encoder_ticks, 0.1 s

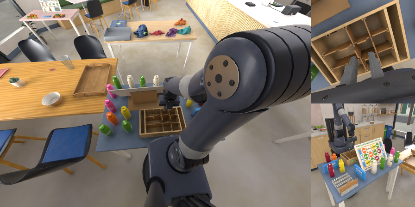R joints -8 12 122 0 46 14, 325 36 1029, 0 0 -100, -12 -99 0, 24. Torso joints 590. Base. Head -6 57. Camera 9 146 1602, 54 -6 -84, -11 -99 0
1962,2184,3436,2050,2569,2212,24,590,0,0,2048,1978,2699

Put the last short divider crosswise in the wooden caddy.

2059,2200,3372,2043,2621,2218,24,590,0,0,2048,1977,2698
